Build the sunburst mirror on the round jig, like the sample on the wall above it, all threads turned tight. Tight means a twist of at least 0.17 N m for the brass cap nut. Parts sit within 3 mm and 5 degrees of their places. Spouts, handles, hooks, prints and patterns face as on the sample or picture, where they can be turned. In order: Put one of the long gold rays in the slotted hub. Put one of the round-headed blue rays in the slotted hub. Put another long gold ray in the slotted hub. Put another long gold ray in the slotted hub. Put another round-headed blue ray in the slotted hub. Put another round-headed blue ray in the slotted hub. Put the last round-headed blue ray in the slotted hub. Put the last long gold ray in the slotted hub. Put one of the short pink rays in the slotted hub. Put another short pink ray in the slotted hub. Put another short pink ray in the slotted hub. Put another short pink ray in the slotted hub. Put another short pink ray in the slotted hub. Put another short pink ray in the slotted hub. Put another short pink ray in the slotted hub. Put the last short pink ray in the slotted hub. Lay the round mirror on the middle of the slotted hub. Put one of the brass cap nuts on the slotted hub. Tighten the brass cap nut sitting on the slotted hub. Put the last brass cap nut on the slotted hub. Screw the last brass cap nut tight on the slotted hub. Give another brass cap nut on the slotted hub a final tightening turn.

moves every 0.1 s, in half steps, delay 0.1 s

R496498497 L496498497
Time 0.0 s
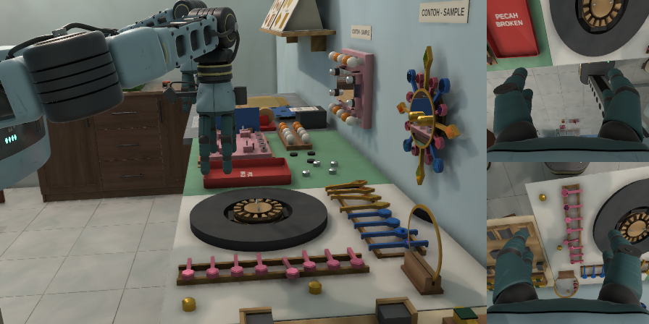C518 R486565456500600500505500600112t519434631i519566631m481566631r481434631e448520389 L467558554500600500495500400112t519566631i519434631m481434631r481566631e401524586

B501503502
B503509507
B506519514
B509528521
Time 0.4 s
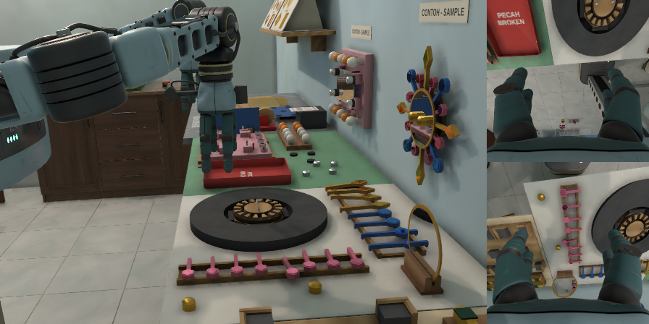C518 R487565460500600500503500600112t519434631i519566631m481566631r481434631e451520395 L466557558500600500497500400112t519566631i519434631m481434631r481566631e400524590

B512537527
L500504510 B515545533
B516551538
B517556541
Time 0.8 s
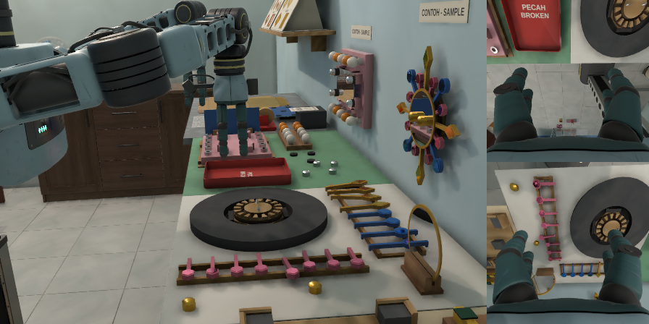C518 R493565490500600500494500600112t519434631i519566631m481566631r481434631e463520420 L464558586500600500506500400112t519566631i519434631m481434631r481566631e394524610

B518559543
R496498499 B518560544
B518560545
B517558543
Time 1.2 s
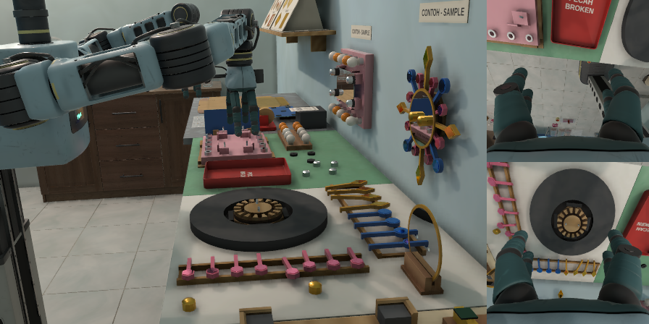C518 R496565531500600500481500598112t519434631i519566631m481566631r481434631e475520457 L455558623500600500519500402112t519566631i519434631m481434631r481566631e383525637

B517554541
B515549537
B514543532
B511536526
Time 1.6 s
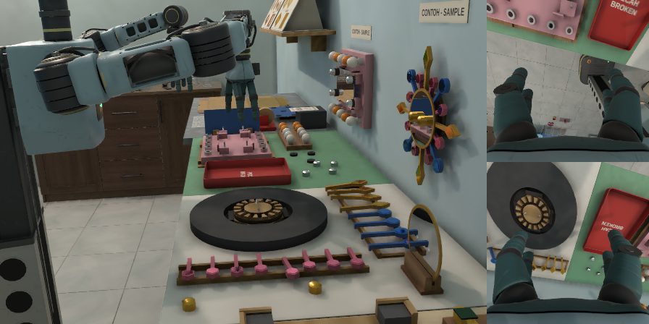C518 R495565566500600500471500596112t519434631i519566631m481566631r481434631e482520490 L444558652500600500529500404112t519566631i519434631m481434631r481566631e371524658

B509527520
B506517513
hold
hold
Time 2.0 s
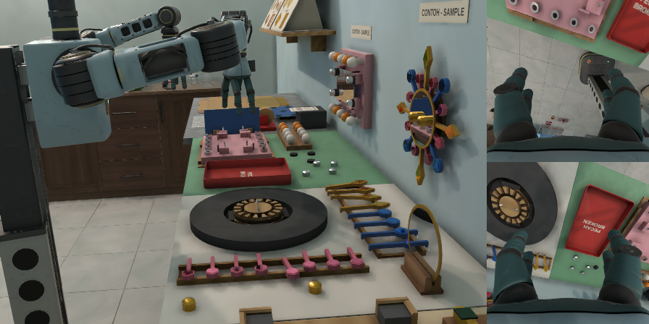C518 R493565579500600499467501594112t519434631i519566631m481566631r481434631e484520502 L439558664500600499533499406112t519566631i519434631m481434631r481566631e366524666

hold
hold
hold
hold
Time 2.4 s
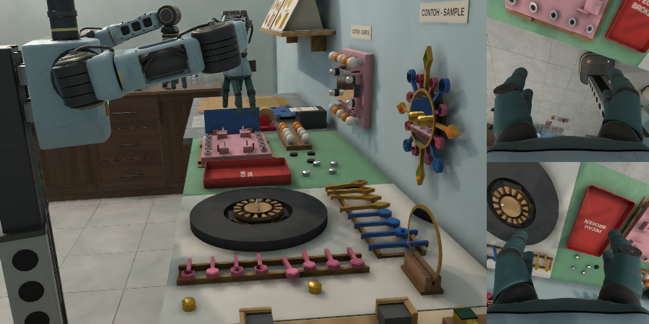C518 R493565577500600500467500594112t519434631i519566631m481566631r481434631e484520502 L439558662500600500533500406112t519566631i519434631m481434631r481566631e366524666

hold
hold
hold
hold
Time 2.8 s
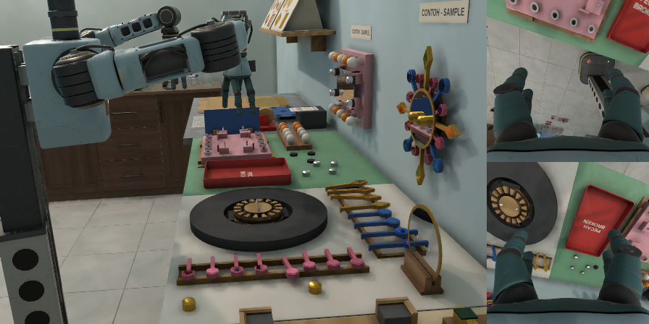C518 R493565578500600500467500594112t519434631i519566631m481566631r481434631e484520502 L439558662500600500533500406112t519566631i519434631m481434631r481566631e366524666

hold
hold
R498502499 L498502499
R498516496e499518502 L498514496e503514499
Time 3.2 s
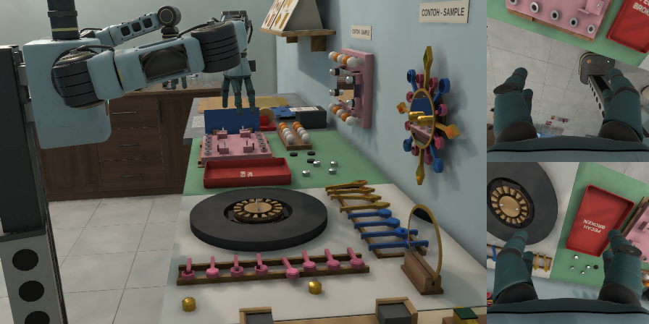C518 R493565578500600500467500594112t519434631i519566631m481566631r481434631e484520502 L439558663500600500533500406112t519566631i519434631m481434631r481566631e366524666

R499534494e499536502 L499532494e503532499
R499552494e499554502 L498550496e503552499
R499558497e501562503 L499558497e502558501
R499558497e501558503 L498558499e502556501
